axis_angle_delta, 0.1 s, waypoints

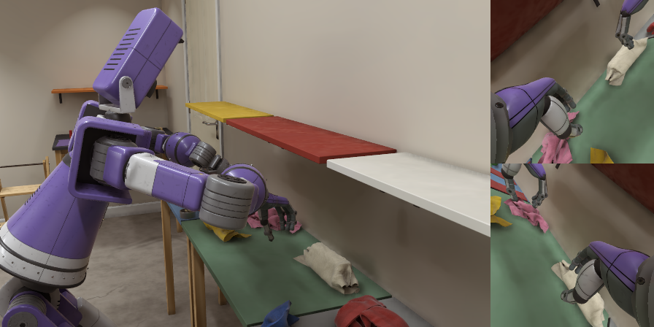R 501 -110 127, 22 1 -98, 85 48 20, 46, tips 15 16 125, 21 77 126, 4 77 125, -13 78 121. L 510 145 137, 28 0 -96, -90 34 -26, 36, tips 15 -21 124, 21 -73 126, 4 -73 125, -12 -72 122. Base. Camera 17 -1287 605, 31 93 -22, 95 -32 -2

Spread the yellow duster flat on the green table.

right position: 0.3 9.2 -1.8; rotation: -0.17 0.21 0.96 17.3; gripper: 4.5; thumb: 0.0 0.0 0.0; index: 0.0 0.0 0.0; middle: 0.0 0.0 0.0; ring: 0.0 0.0 0.0
left position: -1.9 6.8 0.0; rotation: 0.19 0.63 -0.76 10.1; gripper: 3.7; thumb: 0.0 0.0 0.0; index: 0.0 -0.1 0.0; middle: 0.0 -0.1 0.0; ring: 0.0 0.0 0.0
base: 0.0 0.0 0.0
